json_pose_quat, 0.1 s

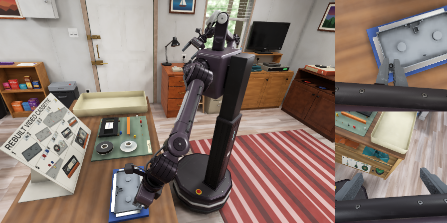R 324 -47 388, 40 59 -71, 92 -28 29, 110. L -116 820 62, 38 23 -90, 52 -86 0, 8. Base. Camera -420 1036 642, 56 -66 -50, -75 -66 4
{"right": {"position": [0.324, -0.047, 0.388], "rotation": [0.105, -0.708, -0.592, -0.369], "gripper": 0.110}, "left": {"position": [-0.116, 0.820, 0.062], "rotation": [0.062, -0.938, -0.260, -0.218], "gripper": 0.008}, "base": [0.000, 0.000, 0.000]}

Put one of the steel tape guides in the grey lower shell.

{"right": {"rotation": [0.104, -0.708, -0.593, -0.369]}, "left": {"position": [-0.116, 0.818, 0.062], "gripper": 0.000}}
